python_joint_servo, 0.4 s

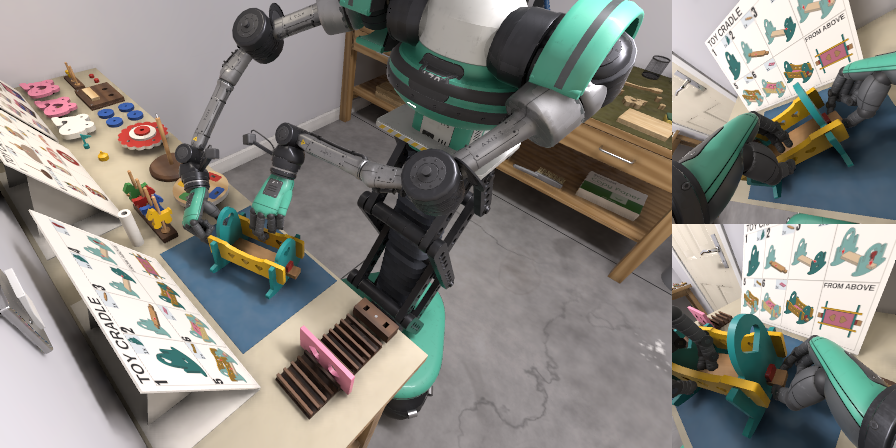R joints 56 55 -100 63 -6 41 120, 454 -256 45, -23 67 -70, 94 33 0, 11, tips 16 29 124, 16 65 125, 7 45 62, -10 43 56, -22 42 51. L joints 52 -14 -93 70 15 -97 110, 380 -174 95, 5 0 -100, -92 -38 -4, 17, tips 15 -31 124, 24 -63 126, 7 -62 125, -10 -41 64, -22 -40 57. Torso joints 389. Base. Camera 721 341 747, -52 -46 -72, -71 71 6
right.servo_j([0.971, 0.965, -1.747, 1.105, -0.106, 0.713, 2.089])
right.gripper.move(0.011)
right.move_thumb(0.016, 0.029, 0.124)
right.move_index(0.016, 0.065, 0.125)
right.move_middle(0.007, 0.045, 0.062)
right.move_ring(-0.010, 0.043, 0.056)
right.move_little(-0.022, 0.042, 0.051)
left.servo_j([0.910, -0.244, -1.627, 1.219, 0.262, -1.687, 1.916])
left.gripper.move(0.017)
left.move_thumb(0.015, -0.031, 0.124)
left.move_index(0.024, -0.063, 0.126)
left.move_middle(0.007, -0.062, 0.125)
left.move_ring(-0.010, -0.041, 0.064)
left.move_little(-0.022, -0.040, 0.057)
torso.move(0.389)
base.move(0.000, 0.000, 0.000)

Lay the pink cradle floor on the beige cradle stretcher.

right.gripper.move(0.000)
right.move_thumb(0.017, 0.039, 0.122)
right.move_index(0.017, 0.055, 0.123)
right.move_little(-0.021, 0.042, 0.051)
left.servo_j([0.940, -0.177, -1.582, 1.397, 0.276, -1.807, 1.903])
left.move_thumb(0.015, -0.030, 0.124)
left.move_ring(-0.010, -0.040, 0.066)
left.move_little(-0.022, -0.040, 0.058)
